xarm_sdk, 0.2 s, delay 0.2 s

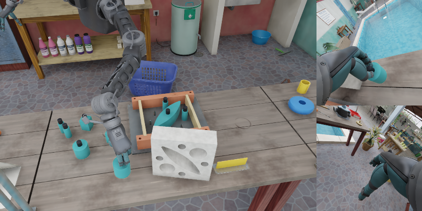R 390 -514 1064, 0 0 -100, 100 0 0, 96, tips 15 -12 123, 21 106 124, 4 106 125, -13 107 122. L 496 831 975, 0 1 -100, -20 -98 -1, 14, tips 16 -35 123, 24 -64 125, 6 -63 125, -10 -43 56. Base. Camera 762 1329 1721, -51 -55 -66, -72 70 -2
right.set_servo_cartesian([389.6, -514.5, 1063.7, -180.0, 0.0, 90.0])
right.set_gripper_position(850)
right.move_thumb(14.9, -12.1, 123.1)
right.move_index(21.1, 105.7, 124.2)
right.move_middle(3.9, 106.3, 125.3)
right.move_ring(-12.6, 106.7, 121.6)
left.set_servo_cartesian([495.6, 830.5, 975.4, -179.7, 0.0, -11.3])
left.set_gripper_position(120)
left.move_thumb(15.9, -34.7, 123.2)
left.move_index(24.1, -64.0, 125.0)
left.move_middle(6.5, -62.7, 125.1)
left.move_ring(-10.1, -43.0, 55.7)
base.move(0.0, 0.0, 0.0)

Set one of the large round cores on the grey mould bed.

right.set_servo_cartesian([389.5, -514.1, 1063.5, -180.0, 0.0, 90.0])
right.move_thumb(14.9, -12.0, 123.1)
left.set_servo_cartesian([430.1, 802.7, 1018.3, -179.7, 0.1, -4.5])
left.set_gripper_position(0)
left.move_thumb(16.9, -53.7, 116.1)
left.move_index(22.4, -55.1, 122.3)
left.move_middle(5.9, -52.7, 120.8)
left.move_ring(-10.1, -43.2, 55.8)
base.move(0.0, 0.1, 0.0)
